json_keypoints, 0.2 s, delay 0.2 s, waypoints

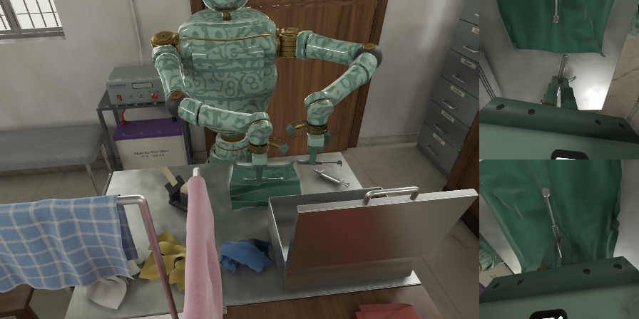R 489 91 34, 1 0 -100, 100 0 1, 9. L 476 277 90, 0 0 -100, -99 16 0, 8. Base. Camera 1381 25 769, -81 0 -59, 3 100 -3
{"right": {"points": [487.8, 91.5, 153.6, 474.4, 91.4, 33.5, 503.3, 91.5, 33.7]}, "left": {"points": [475.5, 276.7, 209.7, 462.0, 279.6, 89.7, 489.6, 275.0, 89.7]}, "base": [0.0, 0.0, 0.000]}

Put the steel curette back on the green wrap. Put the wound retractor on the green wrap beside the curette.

{"right": {"points": [488.1, 92.1, 141.7, 479.1, 91.1, 21.6, 499.1, 91.2, 21.8]}, "left": {"points": [475.3, 277.6, 210.1, 465.6, 279.7, 90.1, 485.4, 276.3, 90.1]}}
